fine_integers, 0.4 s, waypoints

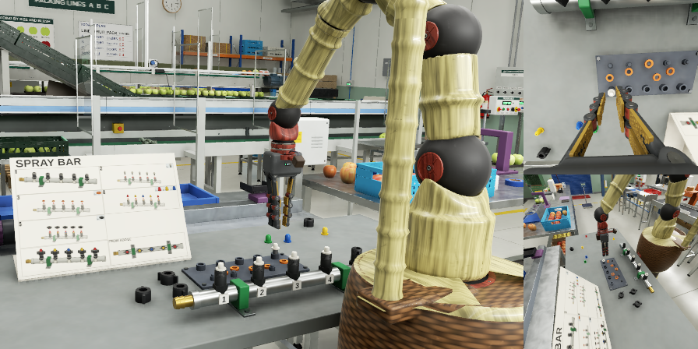R 549 27 971, -1 -1 -100, 1 100 -1, 22. Base. Camera -601 763 1337, 85 -50 -18, -50 -87 4
54889,2683,97061,-150,-31314,80,2232,0,0,0

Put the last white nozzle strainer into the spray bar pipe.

56267,2691,94361,-138,-31420,82,2232,21,5,1
